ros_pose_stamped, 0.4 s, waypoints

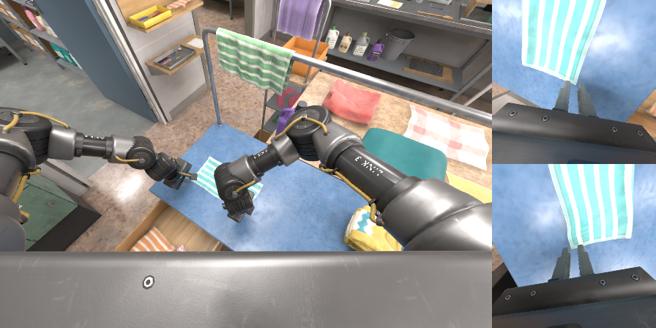R 359 10 910, 21 -6 -98, 85 -47 21, 16. L 492 245 910, 29 -16 -94, -82 46 -33, 16. Base. Head 0 58. Camera 119 0 1624, 53 0 -85, 0 -100 0
right_pose: {position: {x: 0.3587, y: 0.0101, z: 0.9101}, orientation: {x: 0.855, y: 0.507, z: 0.076, w: 0.080}}
right_gripper: {position: 0.0158}
left_pose: {position: {x: 0.4919, y: 0.2446, z: 0.9098}, orientation: {x: -0.499, y: 0.850, z: -0.143, w: 0.087}}
left_gripper: {position: 0.0158}
base: {forward: 0.0000, left: 0.0000, turn_left: 0.000}
head: {pan: -0.001, tilt: 1.013}

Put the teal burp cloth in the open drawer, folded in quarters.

right_pose: {position: {x: 0.3608, y: 0.0085, z: 0.9266}, orientation: {x: 0.854, y: 0.512, z: 0.065, w: 0.064}}
left_pose: {position: {x: 0.4875, y: 0.2430, z: 0.9269}, orientation: {x: -0.506, y: 0.850, z: -0.122, w: 0.074}}
head: {pan: 0.000, tilt: 1.013}
